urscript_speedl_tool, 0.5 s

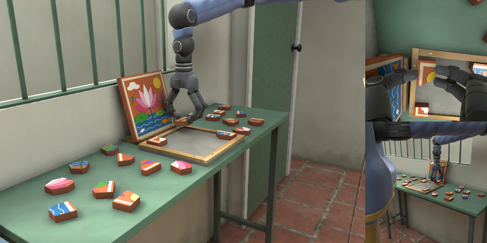R 0 330 1143, -1 100 -1, 85 0 -52, 34, tips 0 -29 159, 15 27 160, -15 27 161. Base. Camera 1189, -1 28 96, 100 2 0

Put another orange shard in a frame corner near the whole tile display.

speedl(in_tool([0.000, 0.000, 0.024, -0.01, 0.00, 0.04]), a=5)
rq_move(223)
set_thumb([0.000, 0.000, 0.000])
set_index([0.000, 0.000, 0.000])
set_middle([0.000, 0.000, 0.000])
set_base([0.000, 0.000, 0.000])
